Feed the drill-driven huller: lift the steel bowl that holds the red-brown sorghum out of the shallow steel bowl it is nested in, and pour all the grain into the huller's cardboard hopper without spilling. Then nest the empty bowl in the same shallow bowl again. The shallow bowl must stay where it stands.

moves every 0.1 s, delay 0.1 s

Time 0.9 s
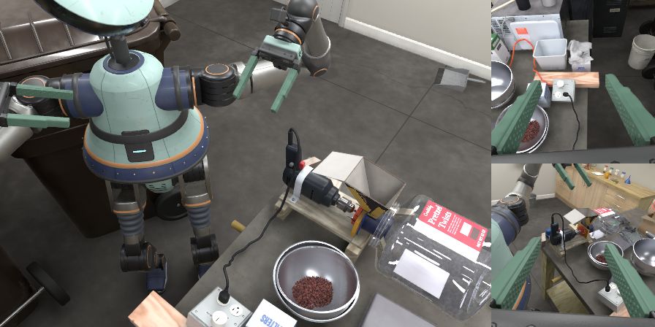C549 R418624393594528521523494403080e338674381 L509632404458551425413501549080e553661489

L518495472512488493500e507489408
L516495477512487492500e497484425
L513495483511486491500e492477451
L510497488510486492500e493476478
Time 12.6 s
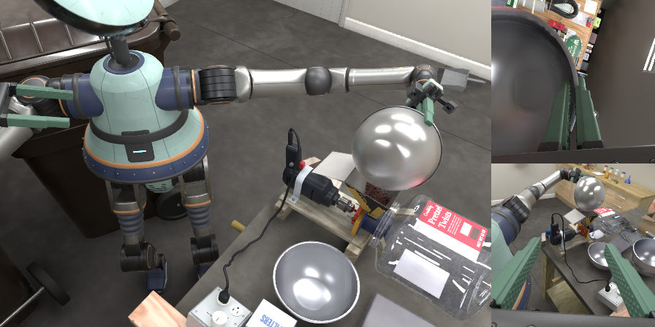C549 R418624393594528521523494403080e338674381 L603647405469484406547412500005e555674481

L506503507495500504500
L503502504e500505497
L501500501499500501500
hold
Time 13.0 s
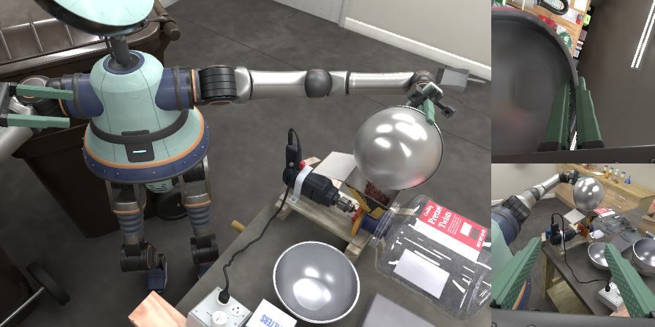C549 R418624393594528521523494403080e338674381 L605648408470477407551414505005e555676481

hold
hold
hold
hold
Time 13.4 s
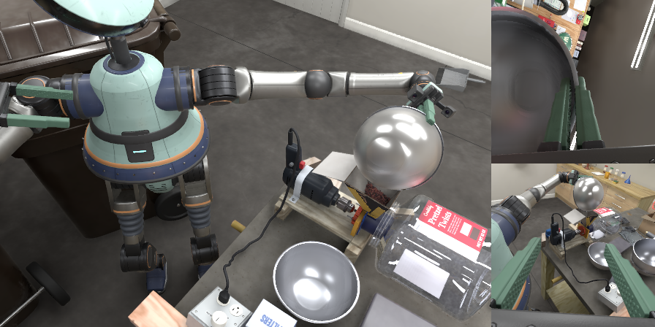C549 R418624393594528521523494403080e338674381 L605648408470477407551414505005e555676480

hold
L497497497502500499500
L493494493504500497500
L488491487508500494500
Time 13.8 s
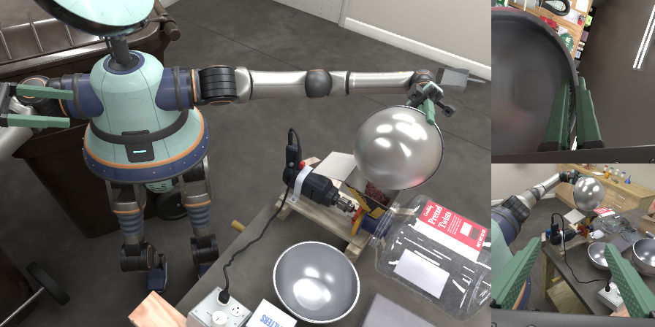C549 R418624393594528521523494403080e338674381 L604647407470480407549413503005e555676481

L485490483511500491500
L483489480512500490500
L481489478513500489500
L480490477514501488500
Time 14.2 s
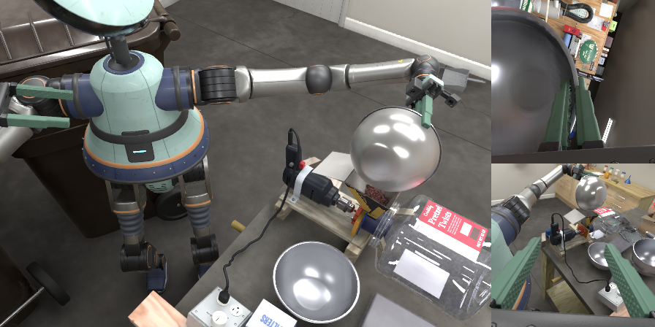C549 R418624393594528521523494403080e338674381 L598643399469500405537408488005e555672481

L479492476514501488500
L479494476514500489500
L479495476514500489500
L477497471513500489500
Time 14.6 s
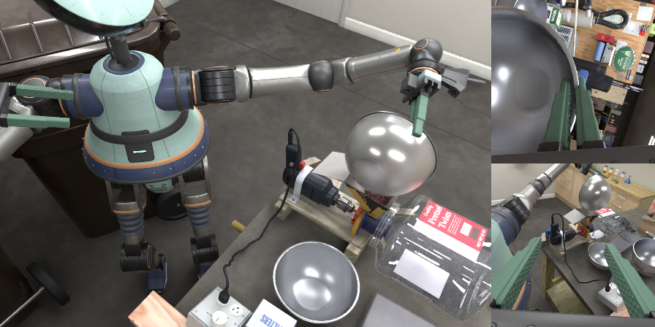C549 R418624393594528521523494403080e338674381 L589640389471527408520408467005e557666476

L475500465512499488500
L472506461511499487500
L470513459509500486500
L469519461507501485500
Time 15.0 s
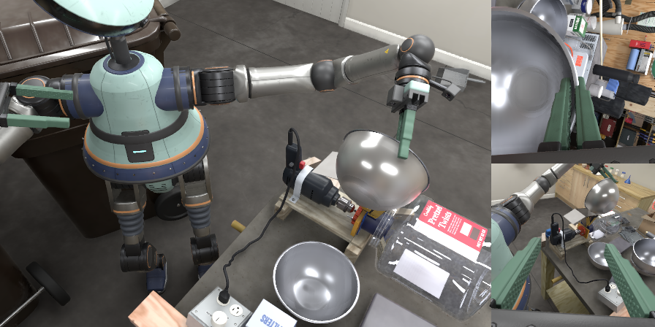C549 R418624393594528521523494403080e338674381 L578641373479548415503413451005e558660469

L467523463507501484500
L466526466507502483500
L467530469508502483500
L469534471508502484500e499492482
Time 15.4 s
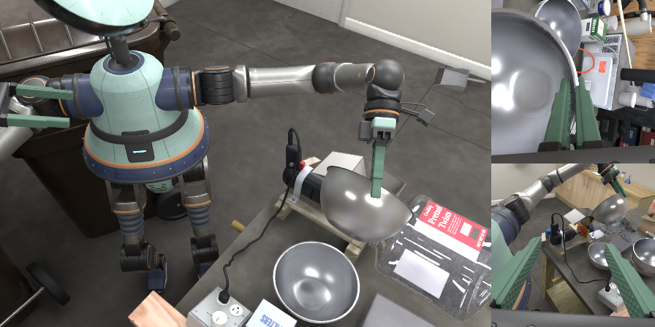C549 R418624393594528521523494403080e338674381 L564652357491560421481421442005e558657463

L471537473509501484500e498489480
L473539475511500485500
L475542477512499485500
L479545479513498486500
